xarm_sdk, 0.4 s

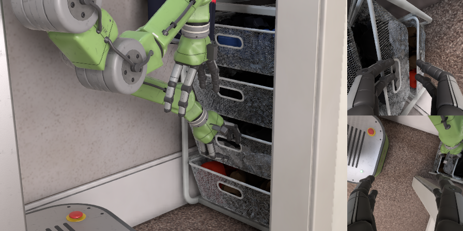R 379 -38 549, 7 18 -98, 92 36 13, 126, tips 18 -74 147, 18 74 147, -18 74 147, -18 -74 147. L 659 179 298, 68 3 -73, -73 -2 -69, 45, tips 18 31 147, 18 -31 147, -18 -30 147, -18 31 147. Camera -368 -1058 897, 54 79 -30, 82 -57 -2
right.set_servo_cartesian([378.7, -37.7, 548.6, 172.2, -8.0, 112.1])
right.set_gripper_position(850)
right.move_thumb(18.4, -73.8, 146.7)
right.move_index(18.4, 73.6, 146.7)
right.move_middle(-18.4, 73.6, 146.7)
right.move_ring(-18.4, -73.6, 146.7)
left.set_servo_cartesian([659.1, 178.6, 298.2, -136.7, 0.4, -87.7])
left.set_gripper_position(304)
left.move_thumb(18.4, 30.5, 146.9)
left.move_index(18.4, -30.6, 146.8)
left.move_middle(-18.4, -30.0, 146.8)
left.move_ring(-18.4, 31.2, 146.6)

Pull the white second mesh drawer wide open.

right.set_servo_cartesian([378.9, -37.4, 548.7, 172.1, -8.0, 112.1])
left.set_servo_cartesian([628.1, 191.1, 346.9, -129.0, -0.1, -83.8])
left.set_gripper_position(305)
left.move_thumb(18.4, 30.8, 147.1)
left.move_index(18.4, -30.9, 146.9)
left.move_middle(-18.4, -31.9, 147.1)
left.move_ring(-18.4, 30.9, 147.1)
